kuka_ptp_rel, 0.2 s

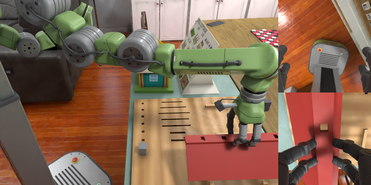R joints 65 41 39 18 139 121 28, 333 -733 172, 2 1 -100, 70 71 2, 24, tips 19 -20 146, 18 20 145, -18 20 146, -18 -20 145. L joints -13 -35 72 77 117 151 -130, 400 123 128, 0 0 -100, 17 -98 0, 126, tips 18 74 147, 18 -74 147, -18 -74 147, -18 74 147. Torso joints 702. Base. Camera -201 -877 679, 56 60 -57, 71 -70 -4

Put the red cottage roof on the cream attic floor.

R: PTP_REL {A1 -2.83, A2 0.86, A3 4.32, A4 -1.29, A5 -3.74, A6 6.15, A7 -3.91}
R: GRIP(9.0)
L: PTP_REL {A1 0.02, A2 0.14, A3 -0.13, A4 -0.06, A5 0.06, A6 -0.07, A7 0.04}
